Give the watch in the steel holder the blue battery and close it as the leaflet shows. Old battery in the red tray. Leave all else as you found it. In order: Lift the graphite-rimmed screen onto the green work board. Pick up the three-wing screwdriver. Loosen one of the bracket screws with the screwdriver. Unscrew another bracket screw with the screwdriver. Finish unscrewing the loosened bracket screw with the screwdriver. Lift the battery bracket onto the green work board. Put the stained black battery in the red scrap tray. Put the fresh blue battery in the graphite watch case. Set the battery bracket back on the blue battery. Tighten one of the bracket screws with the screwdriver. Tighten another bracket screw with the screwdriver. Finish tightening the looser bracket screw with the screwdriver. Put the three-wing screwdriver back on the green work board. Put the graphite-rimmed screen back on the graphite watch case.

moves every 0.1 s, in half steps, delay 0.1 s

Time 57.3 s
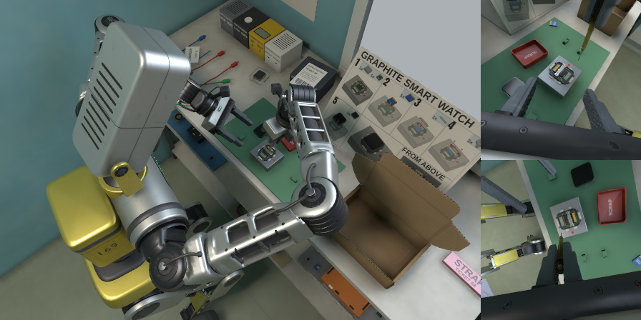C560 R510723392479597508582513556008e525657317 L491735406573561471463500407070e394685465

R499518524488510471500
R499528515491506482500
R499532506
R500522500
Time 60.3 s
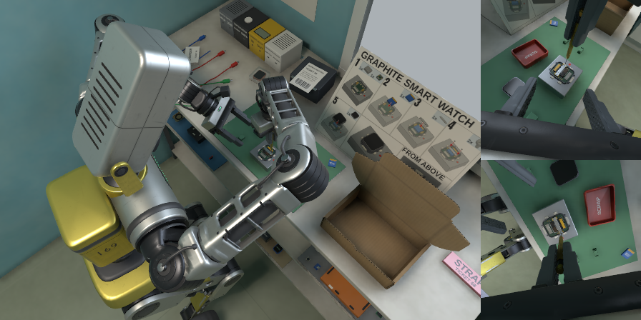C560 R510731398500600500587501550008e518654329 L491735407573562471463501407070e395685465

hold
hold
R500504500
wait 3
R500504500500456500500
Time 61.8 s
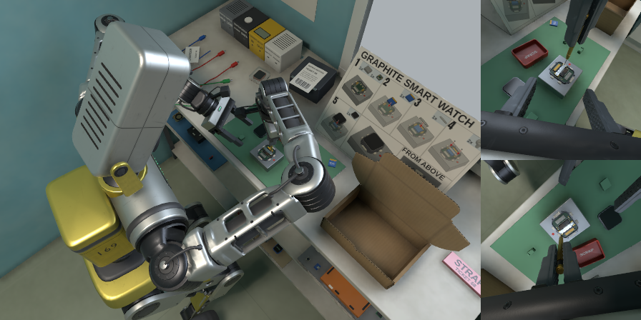C560 R509731397500600501464499593008e522662327 L491735407573562471463501407070e395685465

R503504499498390499500
R504504497500390500500e505514498
R504504497500390500500
R503504499500390500500
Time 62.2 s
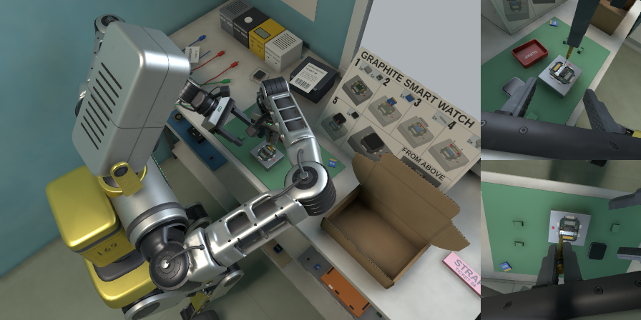C560 R510731397499600500408499539008e524665327 L491735407573562471463501407070e395685465

R503504499500390500500
R503504499500390500500
R503504499500390500500
R503504499500390500500
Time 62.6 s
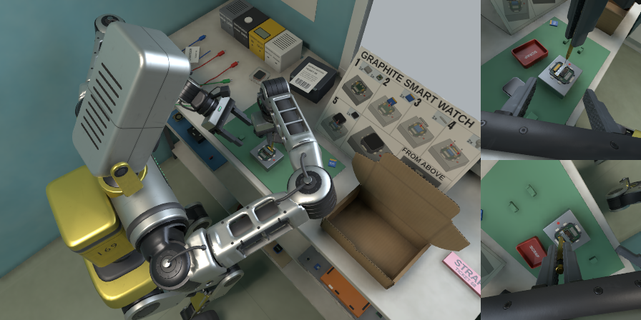C560 R510731397500600500408500461008e525669327 L491735407573562471463501407070e395685465

R502504501500390500500e502508501
R502504501500390500500
R499504502499390497500
R502504501500390500500
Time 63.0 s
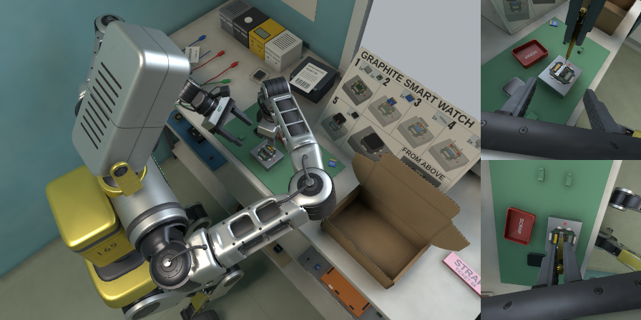C560 R510731397499600500464500407008e525671327 L491735407573562471463501407070e395685465

R500504500500390500500
R500504500500392500500
R500504500500390500500
R499504502498390499500
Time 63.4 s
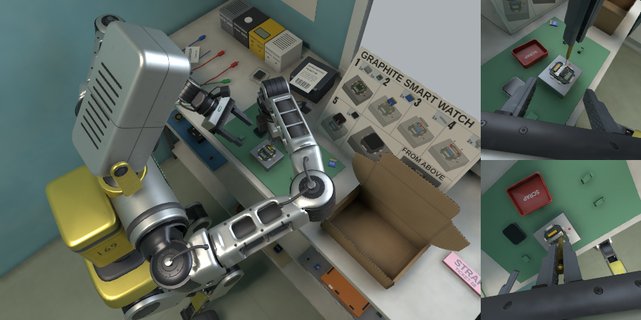C560 R510731398500600500542500409008e526673327 L491735407573562471463501407070e395685465

R499504502498390499500
R500504500500390500500
R499504497500398500500
R501498498500434500500
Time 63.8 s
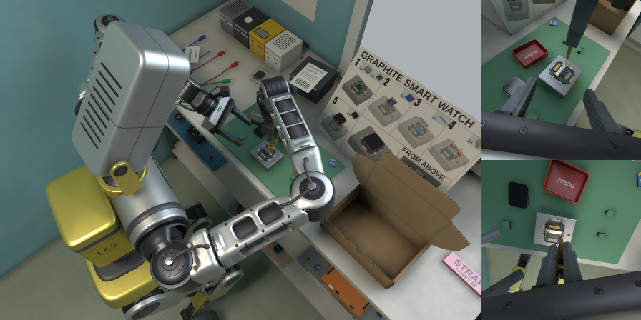C560 R510731398500600500594500467008e526676327 L491735407573562471463501407070e395685465

R500494500498482499500
R500494500500540500500e497486501
R501498498500584500500
R503498499500604500500
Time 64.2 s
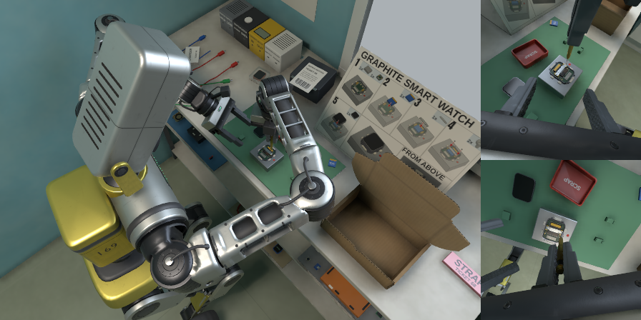C560 R510730398500600500593500464008e526675327 L491735407573562471463500407070e395685465

R502500501500608500500
R502500501500610500500
R501500498500610500500
R501498498500608500500
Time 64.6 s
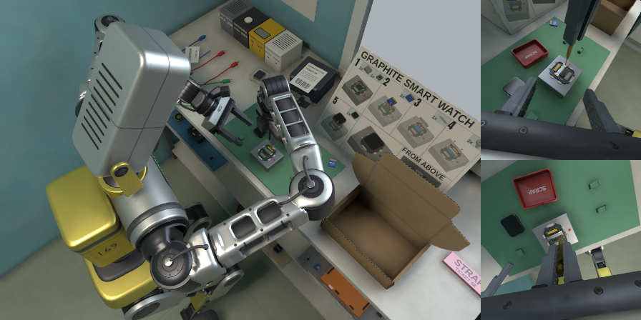C560 R510730398500600500539500408008e526673327 L491735407573562471463501407070e395685465

R501500498500608500500e498486499
R501500498500610500500
R501500498500608500500
R499500497500608500500
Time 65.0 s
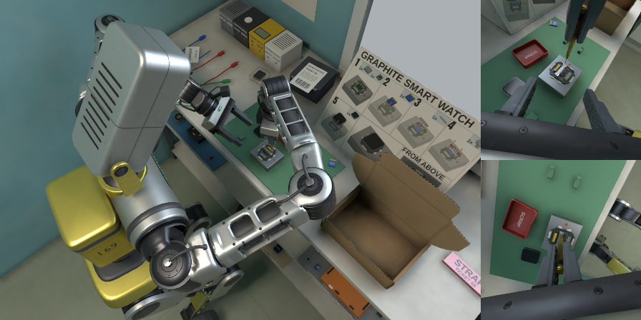C560 R510730397500600500461500408008e525671327 L491735407573562471463501407070e395685465

R498500499500610500500
R498500499500610500500
R500500500500608500500e495482502
R501500498500608500500
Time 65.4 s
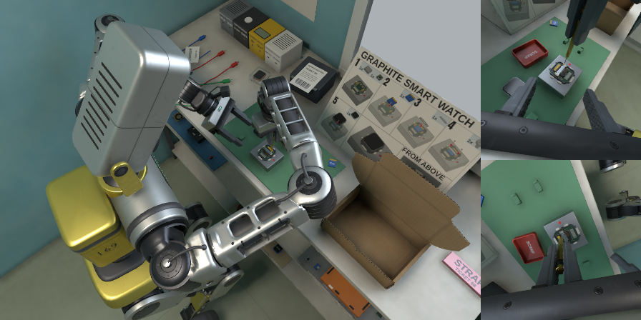C560 R510730397499600500407499464008e525669327 L491735407573562471463500407070e395685465

R498498499500608500500
R498500499500610500500
R497500501498610499500
R497500501498608499500
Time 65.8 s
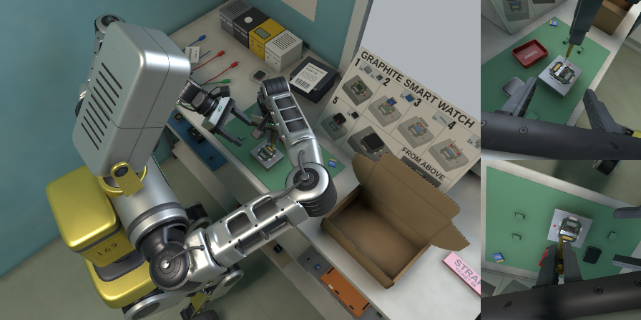C560 R510730397500600500409500542008e524665326 L491735407573562471463501407070e395685465

R499498502500608500500e490478506
R499500502500608500500
R500500500500608500500
R498500499500610500500
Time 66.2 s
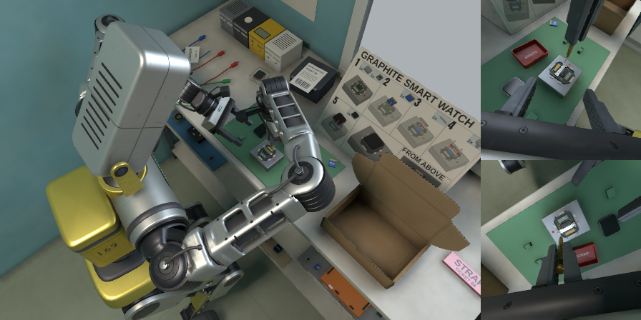C560 R510730397500600500467500594008e522661327 L491735407573562471463501407070e395685465

R499500502500610500500
R499500502500608500500
R501500503500608500500
R499500502498608499500
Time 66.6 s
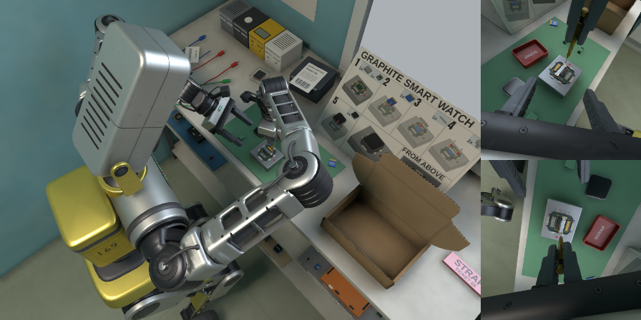C560 R510730397500600500545500589008e520657328 L491735407573562471463500407070e395685465

R499498502498602499500e482474509
R502498501500564500500
R503500499502524501500
R501502498 L500500500
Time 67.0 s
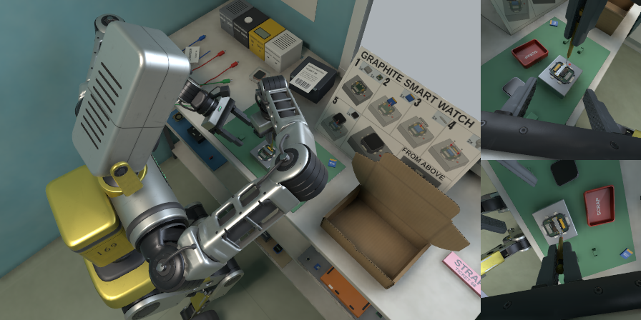C560 R510730398500600500587500549008e517653329 L491735407573562471463501407070e395685465

hold
hold
hold
R499500502
R498502504
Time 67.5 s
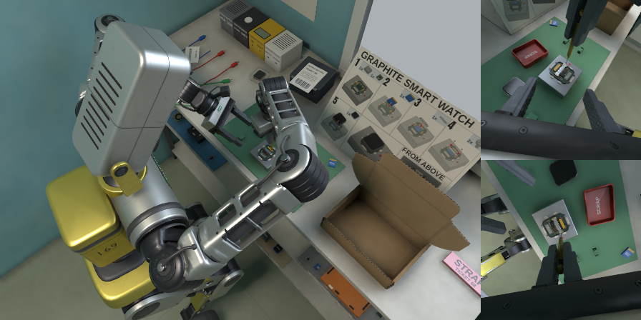C560 R510730398500600500587500549008e518653329 L491735407573562471463500407070e394685465

R498506504
R499508502
hold
hold
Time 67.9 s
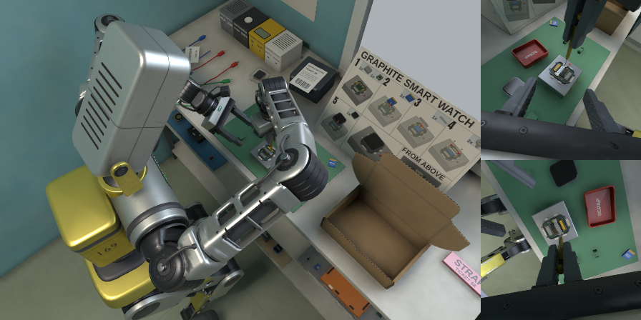C560 R509731398500600500587500549008e517654330 L491735407573562471463501407070e394685465

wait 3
R501502498500456500500
R499502497500412500500
R499502497500392500500
R499502497500390500500
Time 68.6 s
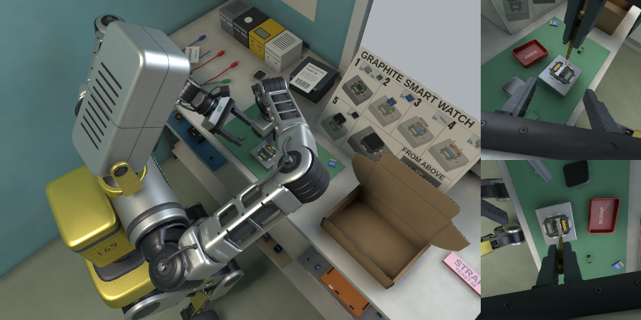C560 R509731398500600500568500573008e519656329 L491735407573562471463501407070e394685465

R499502497500390500500
R499502497500390500500
R499502497500390500500
R499502497500390500500
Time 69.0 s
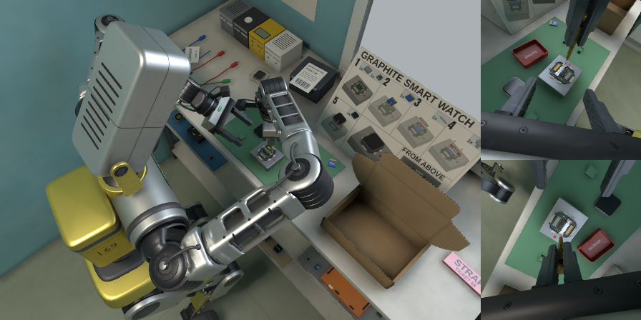C560 R509731397500600500494500600008e521660328 L491735407573562471463501407070e394685465

R501502498500392500500
R502502496500392500500
R502502496500390500500e506514497
R503502499500390500500
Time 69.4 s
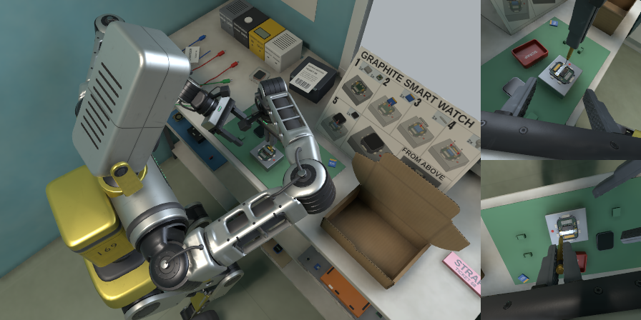C560 R509731397500600500425500566008e523664327 L491735407573562471463501407070e394685465

R504502500499390502500
R504502500499390502500
R505502498502390501500
R504502500502390501500
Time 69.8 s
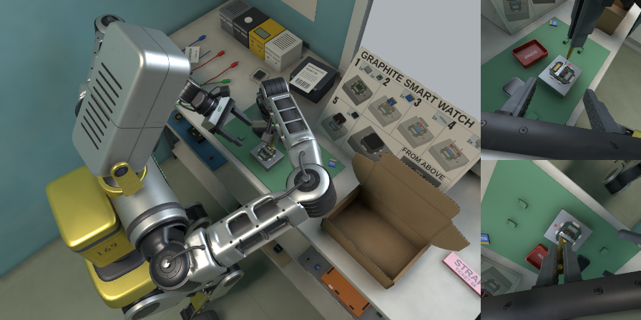C560 R510731397500600499400500491008e525668327 L491735407573562471463501407070e394685465

R504502502500392500500e502508501
R504502502500392500500
R502502501501392498500
R501502503500392500500
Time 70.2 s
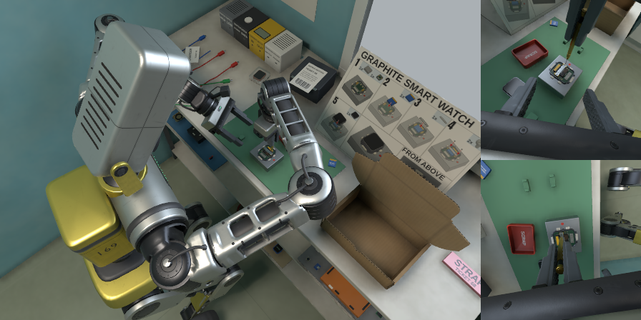C560 R510731397500600500437500422008e525670326 L491735407573562471463501407070e394685465

R501502503500390500500
R500502504500390500500
R498502504500392500500
R499502502500392500500
